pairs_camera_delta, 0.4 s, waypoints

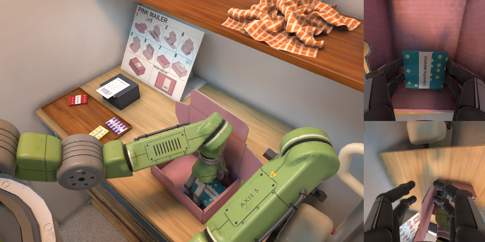R 228 136 691, 9 32 94, -68 71 -17, 36, tips 18 -26 147, 18 26 146, -18 26 147, -18 -26 147. L 73 202 840, -1 70 71, 74 -48 48, 82, tips 18 50 147, 18 -48 147, -18 -48 146, -18 49 147. Base. Camera 1580, 0 -70 -71

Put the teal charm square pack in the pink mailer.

R: position x=-1 y=+0 z=+0 rotation rx=+0.0 ry=+0.0 rz=+0.2 grip=+1 thumb thumb_x=+0 thumb_y=+1 thumb_z=+0 index index_x=+0 index_y=+0 index_z=+0 middle middle_x=+0 middle_y=-1 middle_z=+0 ring ring_x=+0 ring_y=+0 ring_z=+0 | L: position x=+0 y=+14 z=+17 rotation rx=+0.1 ry=+0.3 rz=-0.6 grip=-15 thumb thumb_x=+0 thumb_y=-24 thumb_z=-2 index index_x=+0 index_y=+36 index_z=-6 middle middle_x=+0 middle_y=+36 middle_z=-6 ring ring_x=+0 ring_y=-38 ring_z=-6 | base forward=+0 left=+0 turn_left=+0.0
